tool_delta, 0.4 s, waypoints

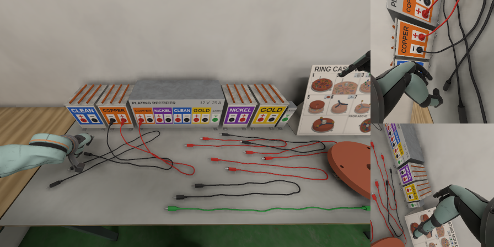R 409 165 288, 27 96 11, -36 0 93, 61, tips 13 -11 103, 13 89 104, 5 37 63. L -394 465 315, -45 88 11, -23 0 -97, 15, tips 14 -20 91, 14 -58 92, 5 -37 63. Base. Head 0 34. Camera 508, 0 72 70, 100 0 0

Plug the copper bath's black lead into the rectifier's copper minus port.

R500500500500500500499t500500500i500500500m500500501 L518501542500500500501t500500500i500500500m500500500
